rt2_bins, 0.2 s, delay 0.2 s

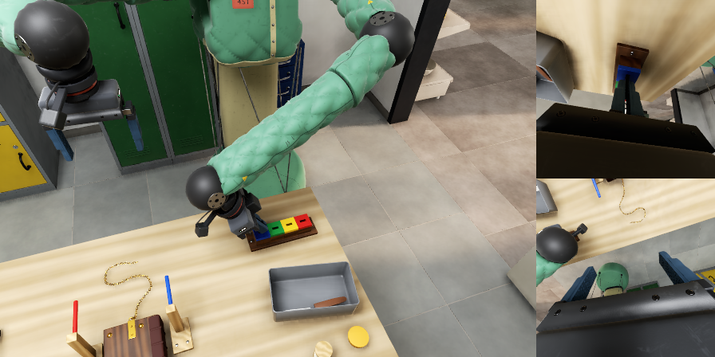R 785 -405 345, 0 0 -100, 0 -100 0, 110. L 817 -131 62, -5 52 -86, -100 -7 1, 4. Camera 1316 -226 798, -65 15 -74, 22 98 0

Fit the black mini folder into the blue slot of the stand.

0 128 128 128 128 128 128 0 128 128 128 128 128 128 199
